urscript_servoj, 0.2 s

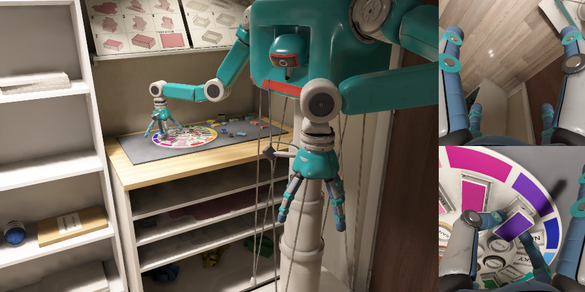R joints 19 20 52 66 -2 -94 37, 331 -626 50, -1 0 -100, 6 -100 0, 25, tips 0 -17 123, 90 0 114, 0 21 123, -90 0 114. L joints 19 77 -35 116 -107 80 -51, 344 423 198, 0 0 -100, 0 -100 0, 126, tips 0 73 123, 73 0 123, 0 -73 123, -73 0 123. Torso joints 618. Base. Camera 753 869 550, -40 -85 -35, -90 44 -4
servoj([0.3310, 0.3564, 0.9140, 1.1568, -0.0387, -1.6444, 0.6450]) # right
rq_move(204) # right
set_thumb([0.000, -0.017, 0.123]) # right
set_index([0.090, 0.000, 0.114]) # right
set_middle([0.000, 0.021, 0.123]) # right
set_ring([-0.090, 0.000, 0.114]) # right
servoj([0.3349, 1.3498, -0.6135, 2.0227, -1.8751, 1.4031, -0.8969]) # left
rq_move(0) # left
set_thumb([0.000, 0.073, 0.123]) # left
set_index([0.073, 0.000, 0.123]) # left
set_middle([0.000, -0.073, 0.123]) # left
set_ring([-0.073, 0.000, 0.123]) # left
set_torso([0.618])
set_base([0.000, 0.000, 0.0000])

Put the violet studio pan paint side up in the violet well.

servoj([0.3375, 0.3611, 0.9173, 1.1327, -0.0384, -1.6264, 0.6520]) # right
rq_move(234) # right
set_thumb([0.000, -0.015, 0.122]) # right
set_middle([0.000, 0.018, 0.123]) # right
servoj([0.3357, 1.3493, -0.6139, 2.0223, -1.8751, 1.4040, -0.8969]) # left
